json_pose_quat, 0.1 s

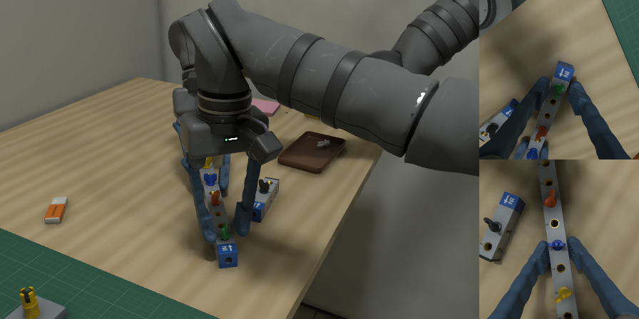R 629 -157 820, -2 50 -86, 100 3 -1, 24. L 624 3 845, 0 0 -100, 98 21 0, 29. Camera 686 507 1207, -14 -88 -46, -99 15 1
{"right": {"position": [0.629, -0.157, 0.820], "rotation": [0.189, -0.672, -0.693, -0.179], "gripper": 0.024}, "left": {"position": [0.624, 0.003, 0.845], "rotation": [0.001, 0.630, 0.777, 0.001], "gripper": 0.029}}

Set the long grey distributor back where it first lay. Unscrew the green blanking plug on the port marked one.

{"right": {"rotation": [0.189, -0.672, -0.694, -0.180], "gripper": 0.000}, "left": {"gripper": 0.000}}
